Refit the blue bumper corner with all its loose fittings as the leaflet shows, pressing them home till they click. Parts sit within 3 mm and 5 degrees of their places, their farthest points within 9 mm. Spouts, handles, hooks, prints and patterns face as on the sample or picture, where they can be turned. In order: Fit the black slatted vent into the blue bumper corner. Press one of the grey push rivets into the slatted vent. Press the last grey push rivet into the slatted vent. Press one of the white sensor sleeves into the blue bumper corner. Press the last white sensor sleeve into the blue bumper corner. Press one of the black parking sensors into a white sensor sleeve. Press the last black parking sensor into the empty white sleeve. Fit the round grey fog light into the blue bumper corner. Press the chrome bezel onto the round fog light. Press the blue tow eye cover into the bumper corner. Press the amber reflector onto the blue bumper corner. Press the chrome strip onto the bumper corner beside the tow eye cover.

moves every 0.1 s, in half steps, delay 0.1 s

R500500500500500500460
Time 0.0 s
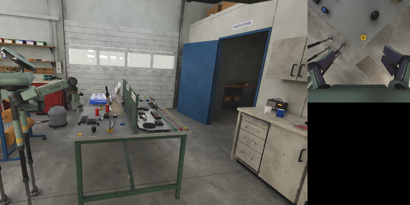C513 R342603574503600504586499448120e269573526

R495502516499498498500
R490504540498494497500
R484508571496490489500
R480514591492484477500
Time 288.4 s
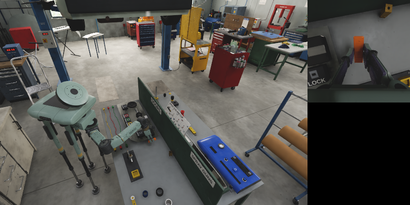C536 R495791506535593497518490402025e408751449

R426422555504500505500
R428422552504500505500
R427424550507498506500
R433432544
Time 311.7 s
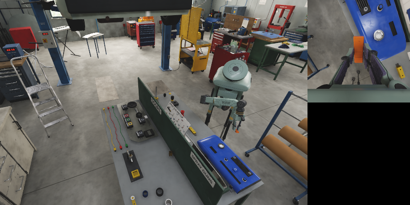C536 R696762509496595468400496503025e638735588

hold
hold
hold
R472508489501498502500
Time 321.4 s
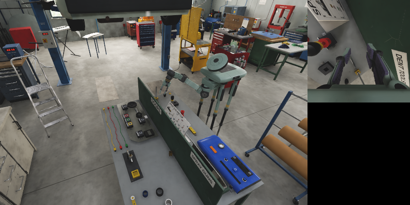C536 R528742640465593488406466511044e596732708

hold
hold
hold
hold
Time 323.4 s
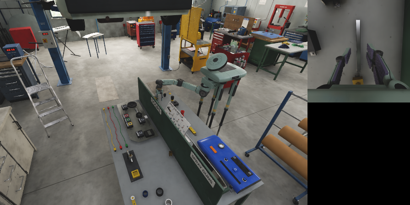C536 R523800678506597478404500473044e594766736

hold
hold
hold
hold
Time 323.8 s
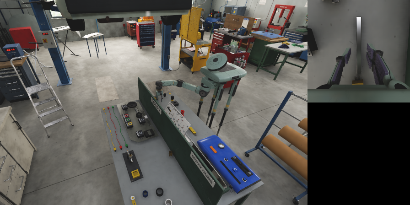C536 R523804678506597478404500473044e594768737

hold
R499498498
hold
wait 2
R500508500507498502490
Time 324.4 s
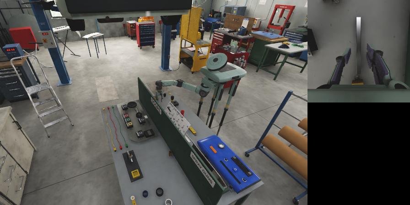C536 R523804678506597478404500473044e594768737

R500518500517498505500
R500528500524500506500
R499532503526500507500
R500538500524500506500
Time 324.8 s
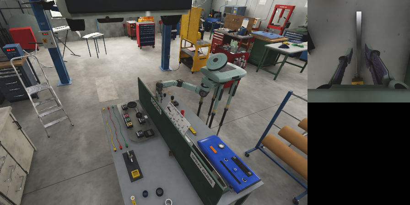C536 R523808678503599490404500472034e593767736

R500542500515500505500
R500540500507500502500
R501530502
R500516500
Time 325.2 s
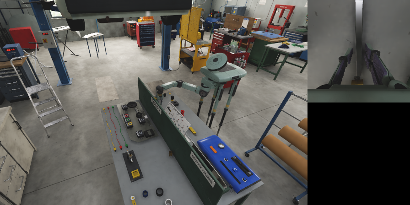C536 R523817678501600500404501472034e592768734

R500506500
hold
hold
R500500500500500500475
hold
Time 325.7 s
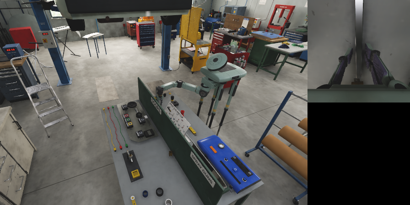C536 R523818678500600500404501472034e592769735

hold
hold
hold
hold
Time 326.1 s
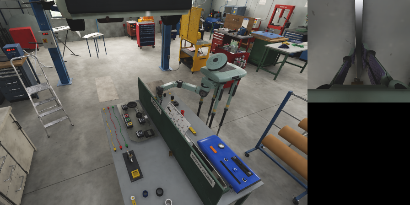C536 R523818678500600500404501472018e592769735

hold
hold
hold
hold
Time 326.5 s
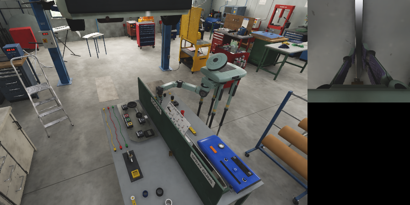C536 R523818678500600500404501472017e592769735

R500496500
R501480497e499496496
R502460493499500503500e499488496
R504434482499504513500
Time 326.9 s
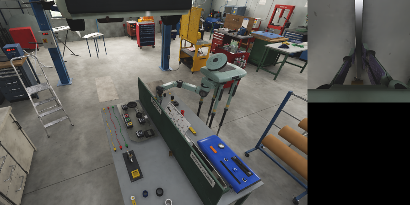C536 R523815678500600500404500473017e592769734

R505416468494506525500
R509404456491508540500
R509400450489508545500
R512398446490510536500
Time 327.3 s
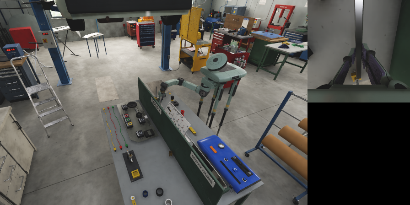C536 R524797671478598496405478477017e595761738

R515396441489510521500
R514398439490510508500
R516398439490510502500
R518398438490510497500
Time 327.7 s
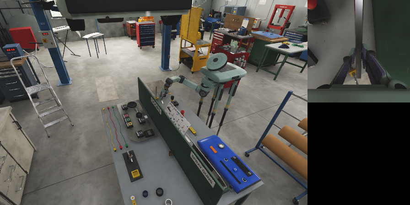C536 R527775658465593492408464487017e596751735

R519398435490510497500e489450436
R518400434492510496500e491452431
R519408435492508496500
R517422443493506498500
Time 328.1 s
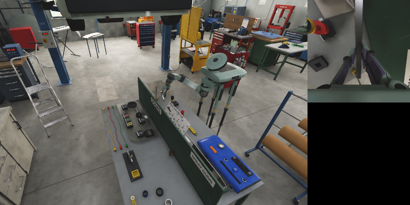C536 R531754645466593488406466496017e594740722

R513440455496504500500
R507466474
hold
hold
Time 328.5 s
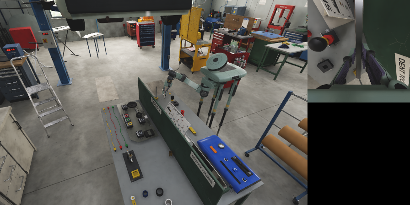C536 R534744637467593487406466499017e595733711

hold
hold
hold
B501502502
B506506509
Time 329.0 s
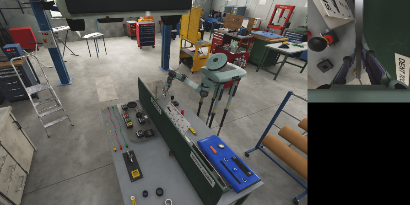C536 R534744637467593486406466499017e595733711

B512512519
B518518529
B524525539
B529530547
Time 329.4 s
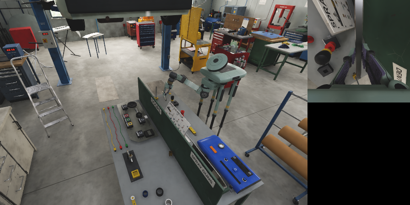C536 R536744622468593484406466494017e593733699

B533535555
B536539560
B538542565
B540544568
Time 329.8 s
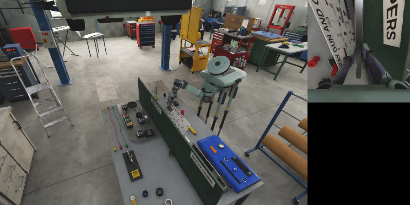C536 R546744575470593480408466480017e591733660

B541545570
B541546570
R502498499498500501500 B540545569
B538541564
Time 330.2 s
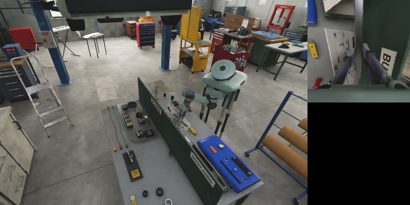C536 R572744517475593474414467461017e598733610

R500496504498500501500 B536539561
B533535555
B528530546
B523525539
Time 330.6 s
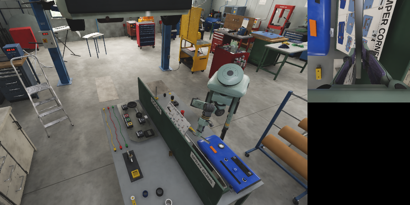C536 R603744471480593470422466447017e612733568

B517518530
B512512520
B506505509
hold
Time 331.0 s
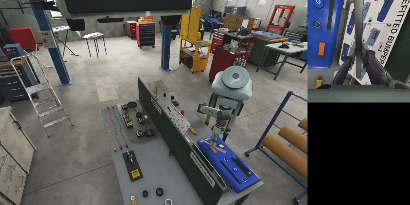C536 R623744450482593468428466440017e623733547

hold
hold
hold
hold
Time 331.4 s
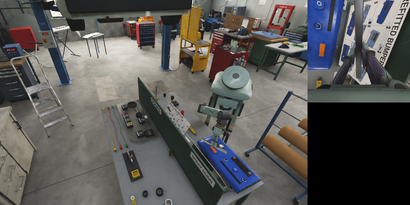C536 R623744450483593468428466440017e623733547

hold
R519518489499502498500
R540538477499506496500
R560558465497508492500
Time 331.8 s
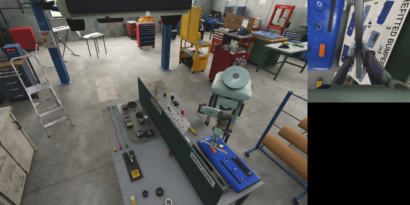C536 R625745449483593468427466440017e623733546

R568566460494510489500
R573574456494512489500
R573578456496514489500
R574584458501516487500
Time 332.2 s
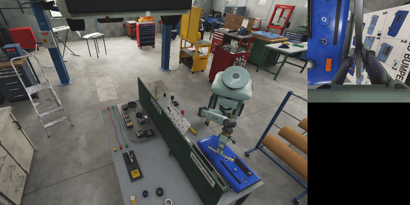C536 R638759441486593466421469447017e623739540

R571584461510516486500
R565582468526516484500
R562586471540514481500
R550584475541512485500
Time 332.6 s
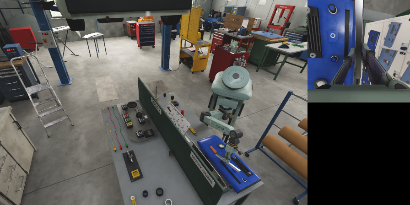C536 R653777432492597476413482455017e628745528

R542582480533510490500
R527568488518508496500
R512550493506504498500
R503528497
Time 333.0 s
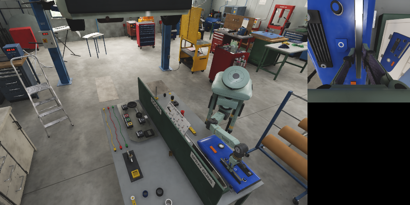C536 R662793428499600500409499459017e638753513

hold
R500498500
hold
hold
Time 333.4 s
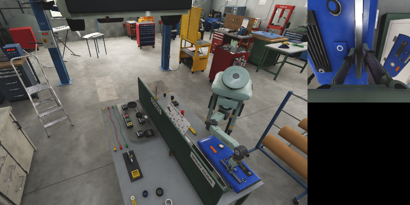C536 R663797428500600500408500460017e638754513

hold
hold
R499500503
hold
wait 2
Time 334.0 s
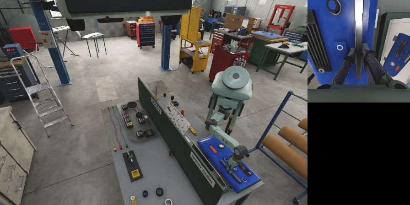C536 R662797428500600500408500460017e638754513

R500504500
R499506498
R499508498
R500508500502500499500
R501510502
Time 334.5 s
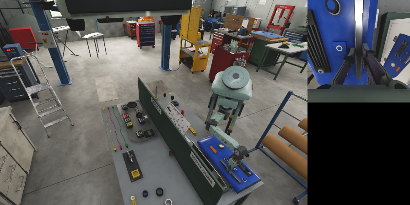C536 R662798428500600500408500460017e638755513

R500510500
R500510500
R500510500
hold
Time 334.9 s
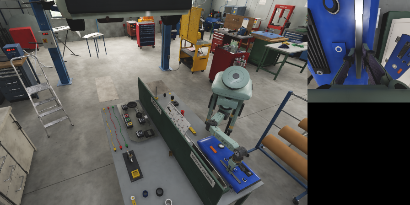C536 R662800428500600501408500460017e638756512

hold
hold
R500510500
R500516500
R500522500
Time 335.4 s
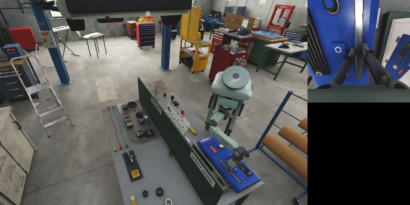C536 R662800428500600500408500460017e637756513

R500530500
R500532500
R500534500
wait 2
R500524500
R500516500
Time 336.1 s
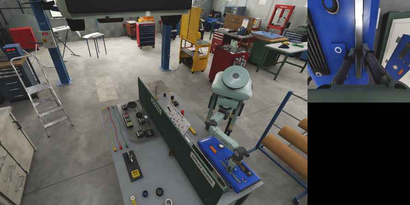C536 R663801428500600500408500460017e637757513

R500506500
R500500500
R500498500
hold
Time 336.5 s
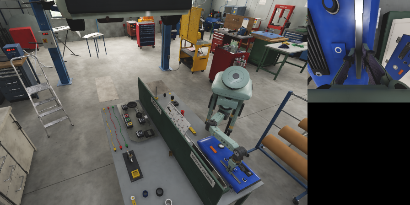C536 R663801428500600500408500460017e637756513

hold
R500498500502500499540
R500498500502500499540
R500500500500500500540
R500500500500500500540
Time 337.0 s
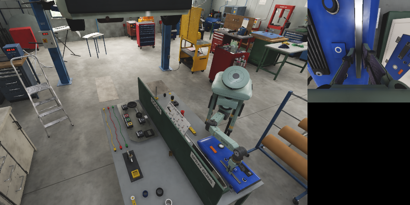C536 R662800428500600500408500460025e638756513

R500500500500500500538
hold
hold
R503502501
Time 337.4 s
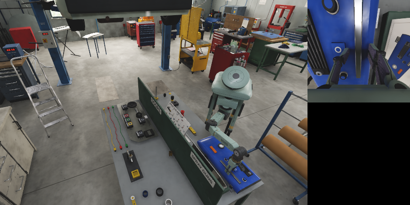C536 R662800428500600500408500460057e637756513

hold
hold
hold
hold
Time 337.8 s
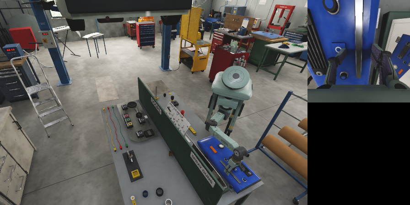C536 R663800428500600500408500460070e637756513

R500494500
R500478500
R501456504496500501500
R502440510487500505500e486476520
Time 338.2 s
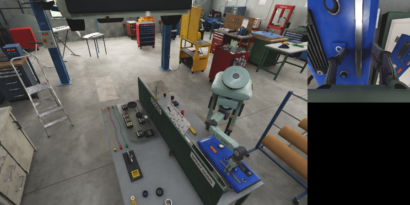C536 R662798428500600500408500460070e638755513

R502432516475500507500
R503434526466500506500
R506436538464500507500
R509438548468500505500
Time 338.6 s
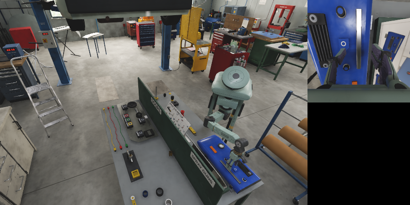C536 R663785431496599484409490461070e632749521

R510442545478500504500
R509456535490500502500
R506470523496500500500
R502488510
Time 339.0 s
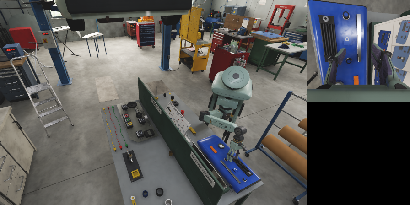C536 R665773440493594467409480464070e624744534

hold
hold
hold
hold
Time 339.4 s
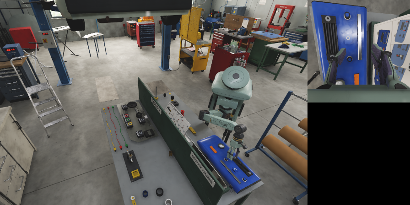C536 R665772442493594466409480464070e624743535

hold
hold
hold
hold
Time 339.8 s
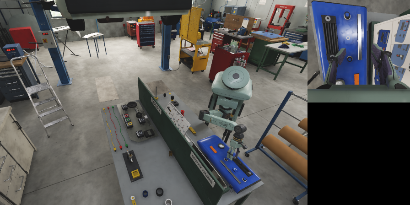C536 R665772442493594466409480464070e624743535

hold
hold
hold
hold
